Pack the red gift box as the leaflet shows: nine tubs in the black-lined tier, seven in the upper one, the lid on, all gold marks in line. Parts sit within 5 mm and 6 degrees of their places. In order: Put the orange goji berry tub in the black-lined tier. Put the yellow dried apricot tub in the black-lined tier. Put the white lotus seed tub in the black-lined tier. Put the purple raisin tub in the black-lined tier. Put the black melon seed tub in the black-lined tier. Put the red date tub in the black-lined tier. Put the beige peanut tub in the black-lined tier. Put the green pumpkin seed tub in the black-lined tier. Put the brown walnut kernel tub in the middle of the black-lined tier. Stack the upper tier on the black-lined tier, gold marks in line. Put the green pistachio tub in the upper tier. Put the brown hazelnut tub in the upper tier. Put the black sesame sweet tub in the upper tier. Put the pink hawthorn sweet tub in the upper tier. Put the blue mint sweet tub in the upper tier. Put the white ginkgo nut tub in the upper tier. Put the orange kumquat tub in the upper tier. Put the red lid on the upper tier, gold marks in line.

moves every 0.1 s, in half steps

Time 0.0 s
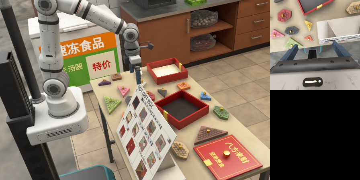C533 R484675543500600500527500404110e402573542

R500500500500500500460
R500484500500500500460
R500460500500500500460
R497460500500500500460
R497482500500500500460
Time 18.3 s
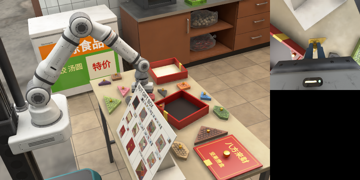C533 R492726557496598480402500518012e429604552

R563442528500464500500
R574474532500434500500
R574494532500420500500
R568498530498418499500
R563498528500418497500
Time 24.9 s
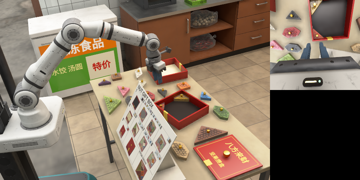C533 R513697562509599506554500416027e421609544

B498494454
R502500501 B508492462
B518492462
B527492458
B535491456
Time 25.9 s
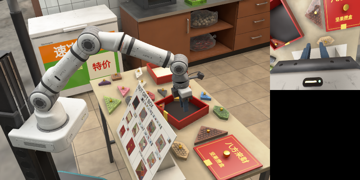C533 R539697502510599503525500403027e447609513

B521484484
R498498506 B511483499
B506481515
B507482526
R500500500500498500500 B510482541
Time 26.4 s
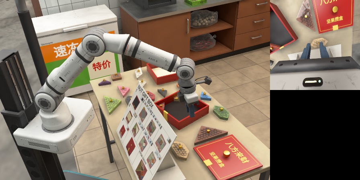C533 R544696492510599502519500402027e452609509

B514483561
R502500504 B517484580
R502500504 B519485598
B521488613
R499500504 B524491624
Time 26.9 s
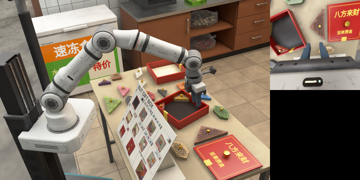C533 R555697514510599504533500406027e461609518

B526494632
R500502503 B527497635
B527500634
B527504624
B524506612
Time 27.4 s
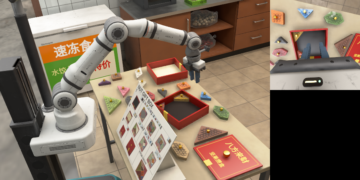C533 R561697560508599506558500418027e471609541

B520509594
R498496496 B516514566
B512518535
R504502495 B506520515
hold
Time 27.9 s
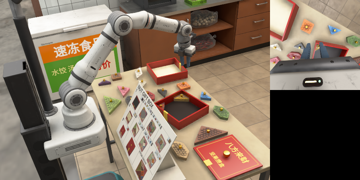C533 R555697603506599508577500436027e473609558

R501498496
hold
hold
hold
hold
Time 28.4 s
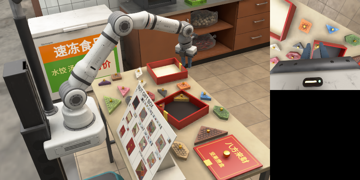C533 R557697600507599508576500435027e473609557

hold
hold
R469500516500498500500 B500500500
R435500535499496502500
R406498552497494500500
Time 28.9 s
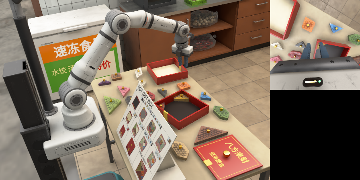C533 R552697602506599508577500436027e469606558

R392500556496494502500
R384504560496492505500
R384508563496490505500
R384514563496490505500
R385522561496490505500
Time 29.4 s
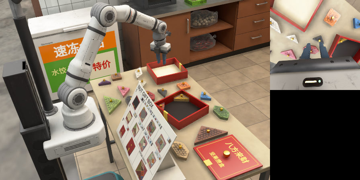C533 R523698618504600505581500442027e454598564

R390534560495490503500
R394546558495490503500
R407566551497490503500
R424582539497492503500
R454580522497494503500
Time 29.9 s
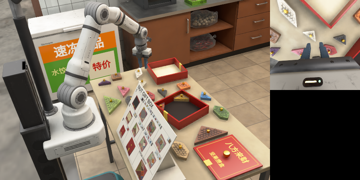C533 R493714634501600500587499450027e446601574

R478564511
R493536502
hold
hold
hold
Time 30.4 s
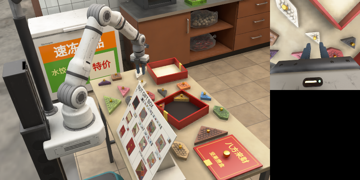C533 R490723635500600500587500451027e448604578

hold
hold
R502500501
hold
hold
R500498500
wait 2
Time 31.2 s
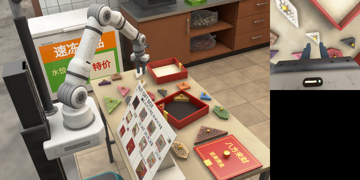C533 R490723636500600500587500451027e448604578

R500528500500498500500
R500556503500496500500
R500566503
R499556502
R498540499
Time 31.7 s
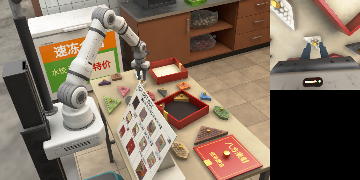C533 R490736636500600500588500453027e451610584

R500526500
R500512500
hold
hold
R500500500500500500473
hold
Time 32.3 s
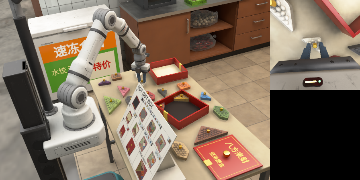C533 R490738636500600500588500453027e452612585

hold
hold
hold
hold
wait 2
R503466497
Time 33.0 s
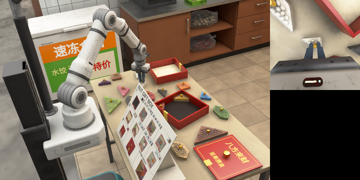C533 R490738636500600500588500453012e453612585

R504434488500502500500
R518420458500516500500
R534426427500532500500
R546444403499546502500
R550464391499556502500
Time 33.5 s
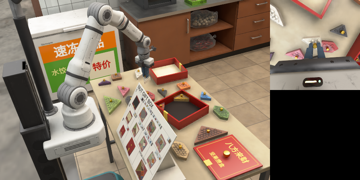C533 R497721622500600500576500435012e450600571

R551482387500564500500
R552492385498568499500
R554496384498574499500
R552498385500578500500
R552500385500578500500
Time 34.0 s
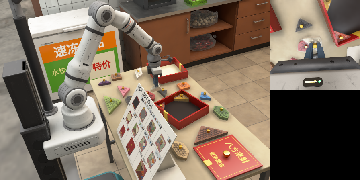C533 R512718588500600501512501401012e454595554

R554500384497578500500
R555500385497578500500
R555500385498576499500
R554500384498572499500
R552502385498568499500
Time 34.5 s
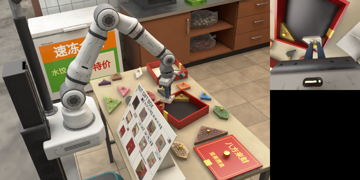C533 R526718556500600500445500416012e461595541

R553504388500560500500
R550508394500552500500
R541512415498538499500
R528516440498524499500
R514510470498512499500
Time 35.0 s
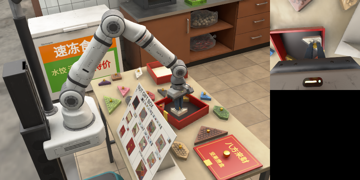C533 R537721534500600500418500442012e468599530

hold
R500500500
hold
hold
hold
R498502496499502502500
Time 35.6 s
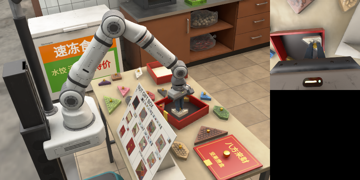C533 R537721533500600500418500443012e469599529

R496508492
R498510493
R500512497500502500500
R500522500
R500532500
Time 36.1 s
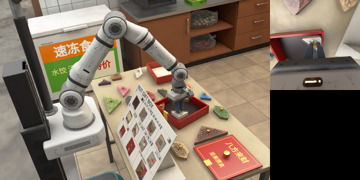C533 R537724532500600499417499444012e471601529

R498536499
R498534499
R500530500
R500528500
R498522496
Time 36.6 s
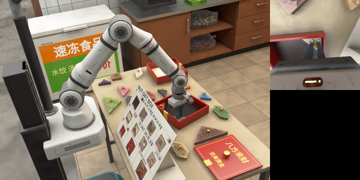C533 R537734532500600499417499444012e476605529

R498516493
R499510494
R500506497
R500502500
hold
hold
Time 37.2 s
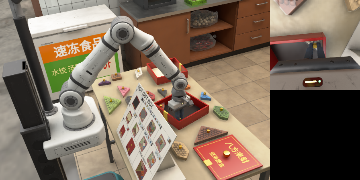C533 R536736531500600499417499444012e477606529

R500502500500500500510
R500502500500500500507
hold
hold
R499482502
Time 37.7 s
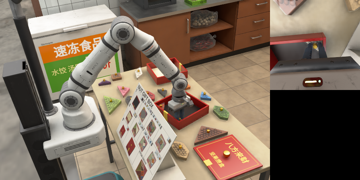C533 R536736531500600499417499444019e478606529

R497450503500498500500
R485426516500492500508
R460420540500482500500
R440432564500474500500
R427454580500470500500
